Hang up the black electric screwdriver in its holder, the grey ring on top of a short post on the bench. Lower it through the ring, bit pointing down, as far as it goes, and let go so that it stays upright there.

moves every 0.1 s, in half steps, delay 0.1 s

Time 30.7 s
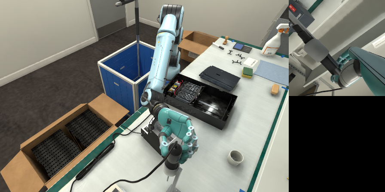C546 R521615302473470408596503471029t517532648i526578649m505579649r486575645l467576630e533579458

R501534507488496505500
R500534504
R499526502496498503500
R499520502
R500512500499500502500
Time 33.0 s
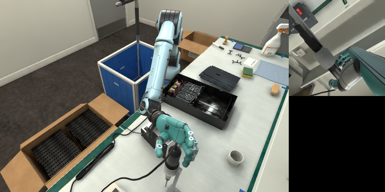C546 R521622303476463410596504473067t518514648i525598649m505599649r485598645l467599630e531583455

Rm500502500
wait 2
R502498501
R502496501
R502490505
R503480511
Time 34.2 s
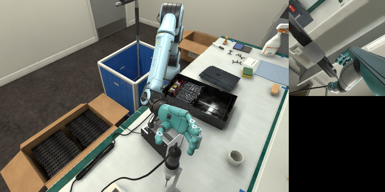C546 R523611313476463410596504473075t518509648i525602649m505602649r485603645l467605630e535575466

R528454602
R524468586
R517480564
R509490537
hold
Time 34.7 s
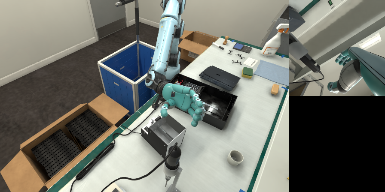C546 R528605330476463410596504473075t518509648i525602649m505602649r485603645l467605630e539567482

R502500505
hold
hold
hold
hold
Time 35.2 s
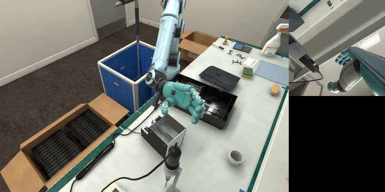C546 R528605330476463410596504473075t518509648i525602649m505602649r485603645l467605630e539567482

hold
hold
hold
hold
hold
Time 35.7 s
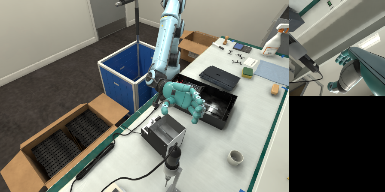C546 R528605330476463410596504473075t518509648i525602649m505602649r485603645l467605630e539567482

done
